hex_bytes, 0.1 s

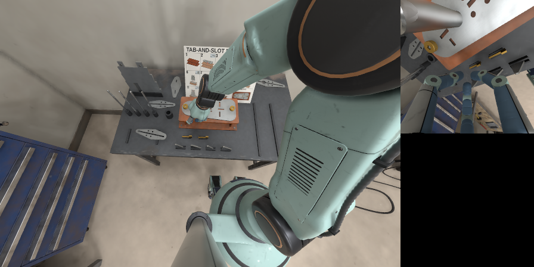R -33 583 309, -28 96 6, 31 15 -94, 16, tips 0 -17 146, 14 8 147, -14 8 146. Base. Camera 1500, 0 93 37, 100 0 0

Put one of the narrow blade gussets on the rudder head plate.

80083286280C7CE928E1F800800800800800800800800800800800800
